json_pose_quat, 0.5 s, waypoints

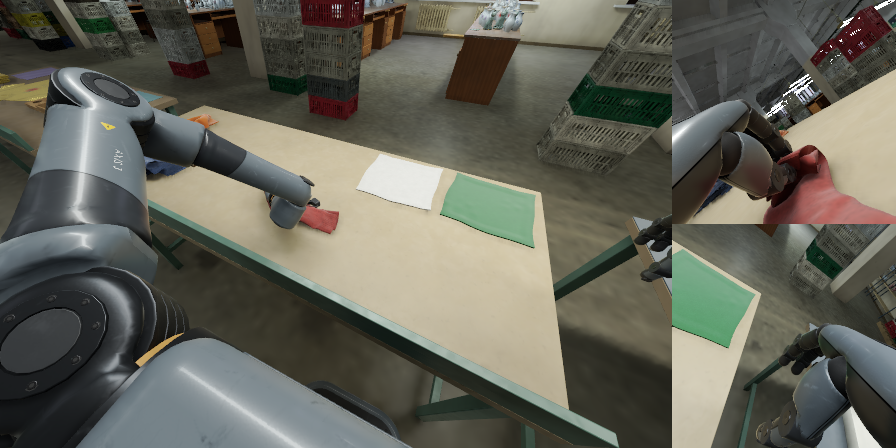R 529 -365 1000, 0 0 -100, 94 -33 0, 70, tips 17 4 123, 27 90 125, 6 90 124, -16 90 121. L 589 456 839, 44 51 -74, -48 -56 -68, 0, tips 16 -40 123, 24 -56 125, 6 -56 126, -13 -48 121. Base. Head 24 48. Camera 122 32 1314, 61 27 -74, 41 -91 0
{"right": {"position": [0.529, -0.365, 1.000], "rotation": [0.000, -0.816, -0.577, 0.001], "gripper": 0.070, "thumb": [0.017, 0.004, 0.123], "index": [0.027, 0.090, 0.125], "middle": [0.006, 0.090, 0.124], "ring": [-0.016, 0.090, 0.121]}, "left": {"position": [0.589, 0.456, 0.839], "rotation": [0.339, -0.873, 0.325, -0.128], "gripper": 0.000, "thumb": [0.016, -0.040, 0.123], "index": [0.024, -0.056, 0.125], "middle": [0.006, -0.056, 0.126], "ring": [-0.013, -0.048, 0.121]}, "base": [0.000, 0.000, 0.000], "head": [0.420, 0.838]}

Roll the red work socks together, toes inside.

{"right": {"index": [0.027, 0.090, 0.124], "ring": [-0.016, 0.091, 0.121]}, "left": {"position": [0.587, 0.455, 0.838], "rotation": [0.335, -0.877, 0.322, -0.123], "thumb": [0.022, -0.072, 0.106], "index": [0.022, -0.035, 0.115], "middle": [0.006, -0.042, 0.119]}, "head": [0.422, 0.838]}
